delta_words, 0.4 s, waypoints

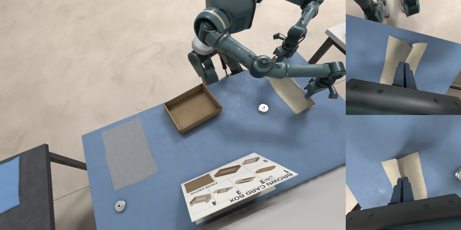R 624 908 497, 0 100 -1, -93 0 -37, 2. L 528 907 736, -1 100 -1, 93 1 37, 2. Base. Camera 1776, -10 90 42, 99 11 0

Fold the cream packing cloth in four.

R right 9 up 30 away 4 open 2 L right 9 up 30 away 4 tipaway 0 open 2 B500500500
